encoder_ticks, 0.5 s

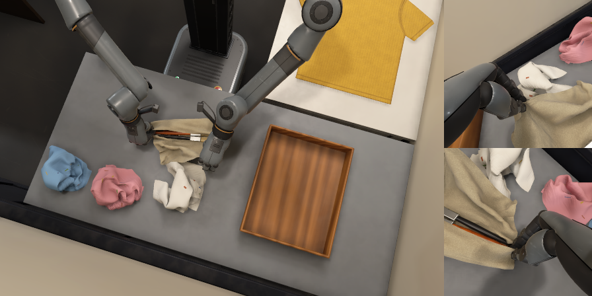R joints 61 17 -90 59 65 -47 59, 582 21 44, -42 7 -91, 90 14 -41, 0, tips 15 41 124, 24 50 125, 6 50 126, -13 47 121. L joints 40 58 -82 81 -13 -22 114, 637 237 99, 21 -17 -96, -98 -2 -21, 0, tips 16 -39 124, 24 -51 125, 6 -47 125, -13 -48 121. Torso joints 819. Base. Camera 787 349 1165, -19 -6 -98, -30 95 0
2739,2241,1024,2717,2788,1509,2720,0,15,41,124,24,50,125,6,50,126,-13,47,121,2508,2706,1117,2966,1905,1801,3345,0,16,-39,124,24,-51,125,6,-47,125,-13,-48,121,819,0,0,2048

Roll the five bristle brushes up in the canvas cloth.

2748,2183,1045,2611,2878,1477,2612,0,20,69,111,23,33,117,6,39,120,-13,48,121,2508,2706,1117,2965,1904,1802,3345,0,20,-68,111,22,-32,116,6,-40,120,-13,-48,121,819,0,0,2048
